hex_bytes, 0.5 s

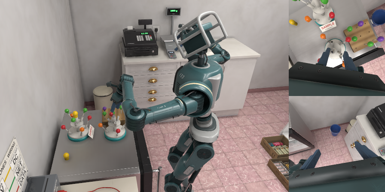R 253 594 1741, -63 75 22, 1 -27 96, 110. L -164 761 1092, -36 93 7, 49 13 86, 42. Base. Camera 943, 0 53 85, 100 -1 0

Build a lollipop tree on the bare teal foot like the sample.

8008008008008008000008FA90F8347F5817C909DD800800800
